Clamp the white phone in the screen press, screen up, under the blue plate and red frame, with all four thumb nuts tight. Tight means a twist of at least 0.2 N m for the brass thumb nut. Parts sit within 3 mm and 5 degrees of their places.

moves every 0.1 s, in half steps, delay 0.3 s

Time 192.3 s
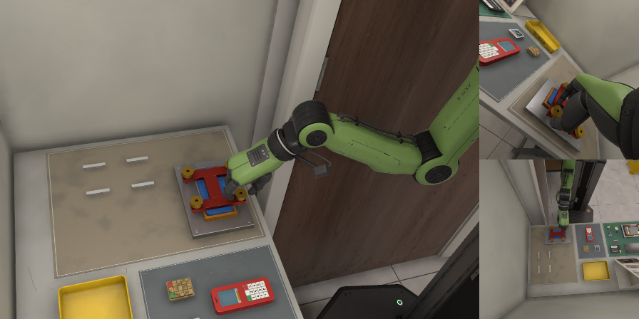C548 R525705409489598519408498460018t516524624i517571625m506543571r490540562e620680420

R497502499t500503500i500496500
R497502499497502499500t500503501i500495500
R498502501496504500500
R499502503496506502500t500503500i500496500
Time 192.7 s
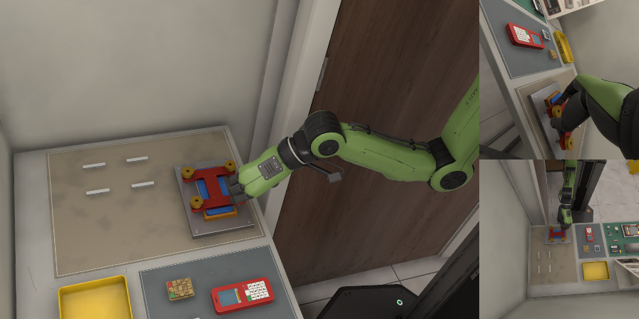C548 R526705409470589534423498436016t515525624i515570625m506543574r490540566e627681417

R499502503496504502500t500501500i500499500
R499500503495506498500t501511497i502489497m500500499r500500499
R497500504486518489500t502521493i503479492m500500497r500500497
R496498504474530484500t502527490i504473489
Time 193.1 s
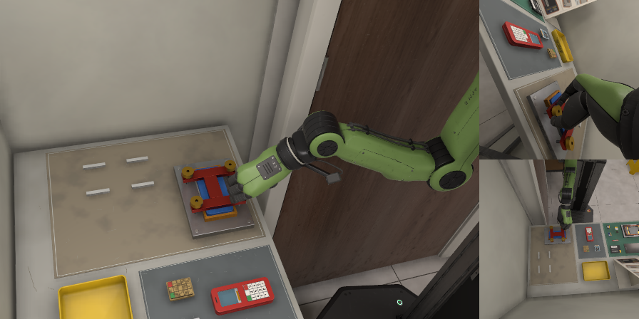C548 R525706409470590532422496438011t515528625i515566626m506543574r490540566e627681418

R496498504469538482500m500500497r500500497
R496498506468542485500i505474489m500500497r500500497
R496498506468544489500t505526490m500500497
R499498507469544491500i505475490m500500497r500500497
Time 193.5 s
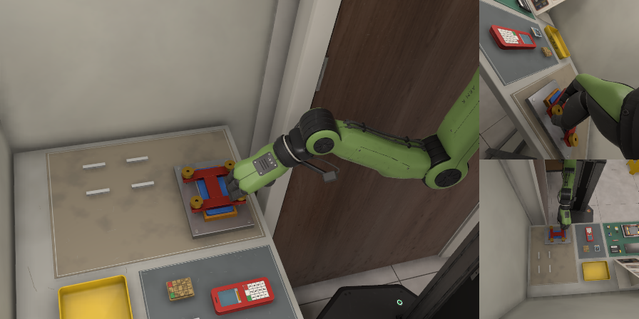C548 R525706409482595524413496452008t514531624i515564625m506543571r490540563e622681419

R500498509468544494500
R501498511469546495500t510526490m500500497r500501497
R503500510468546498500
R504500509470542502500t512526490m500500497r500501498
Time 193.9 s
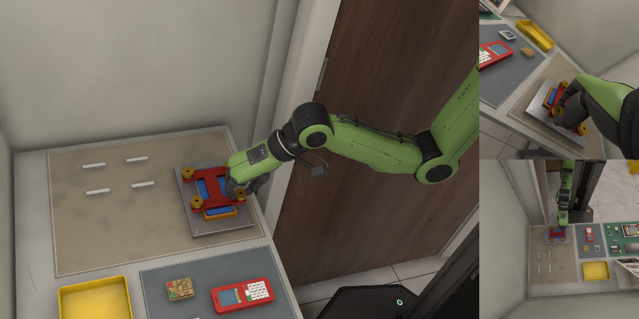C548 R525706409495600505402496482007t510531624i516563625m506544567r490540560e620680422

R504500507481526503500
Rt516525491m500501498r500501499
R503500505499504498500
Rt518525491r500501499
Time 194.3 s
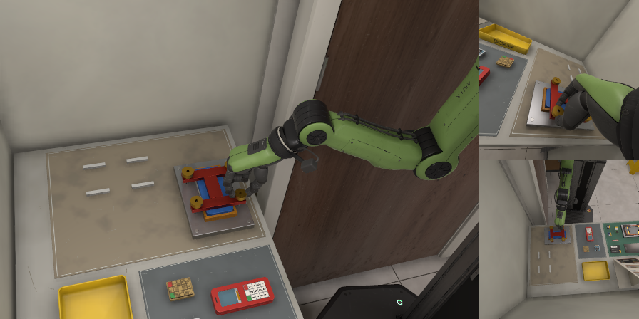C548 R525706409495599486401496510006t507532623i517563625m506544564r490541557e622681424

R503500505500502500500
Rt519526490
hold
Rt513520493i501481493
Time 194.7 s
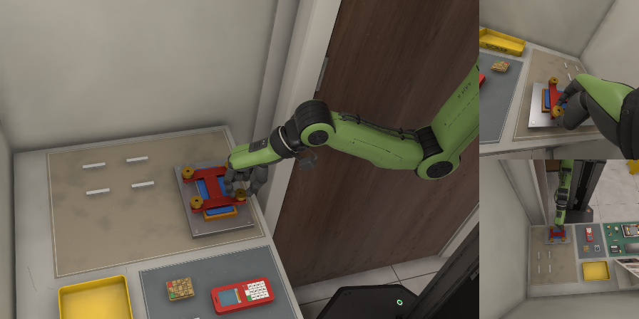C548 R525706409494598483401497515007t507532623i517563625m506545563r490542556e622681424

R502500504499502498500t504507498i500493498
R501498502503498496500t499499500i500501500
R501496497520474495500t500498500i501502500
R500494496537448497500t500497500i500503500
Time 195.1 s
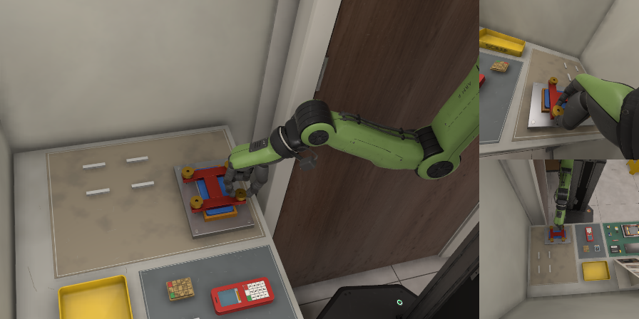C548 R525706409494598483401496515007t508532623i517564625m506545563r490543555e622681424

R501496493546436502500t500496500i500503500
R503498492546434508500t504494501i499505500m500499505r500498505
R504500491545434514500t506495501i499502500m500498507r500497506
R505502493542440517500t506497501i498500500m500499509r500498506
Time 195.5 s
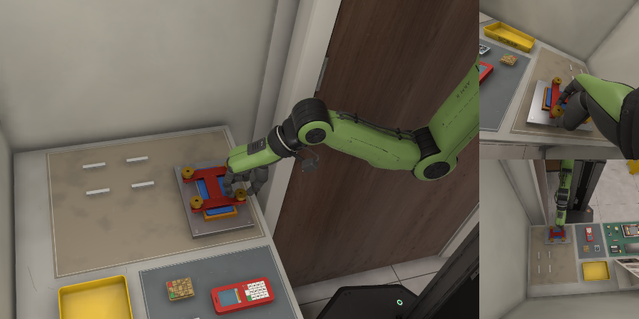C548 R525705409498600495400498497011t507529623i518567625m506545563r490543555e619680423

R504504496527462513500i499499500r500500505
R501504497t503505500i499497500m500501504r500500505
Ri499495500
R498502501497502499500t501505500
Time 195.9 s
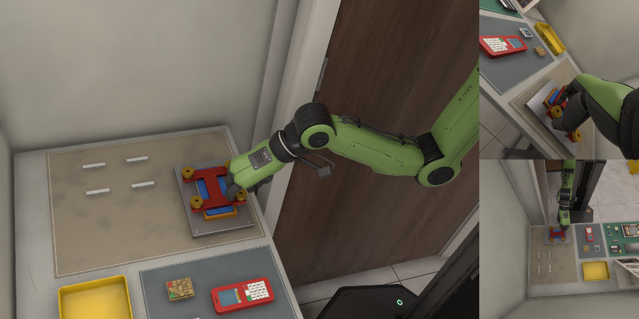C548 R526705409485596524412498452018t513524624i516570625m506543570r490540561e621681419

R499502503496506500500t500504500i500495500
R499502503496506502500t500498500i501494500
R499502503496504502500t500504499i501494498
R499500503496506500500t501515495i502484494m500500498r500500498
